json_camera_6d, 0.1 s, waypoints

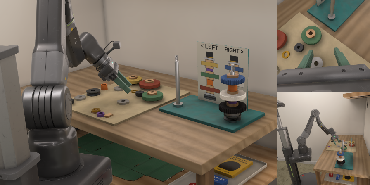R -42 -21 1740, 69 68 24, 0 32 -95, 59. Base. Camera 617, -6 -95 -32
{"arm": {"position": [-0.042, -0.021, 1.740], "rotation": [0.724, -0.654, -0.219, 0.005, 0.322, -0.947], "gripper": 0.059}, "base": [0.000, 0.000, 0.000]}

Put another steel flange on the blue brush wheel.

{"arm": {"position": [-0.053, -0.013, 1.761], "rotation": [0.727, -0.648, -0.226, 0.000, 0.329, -0.944], "gripper": 0.059}, "base": [0.000, 0.000, -0.001]}
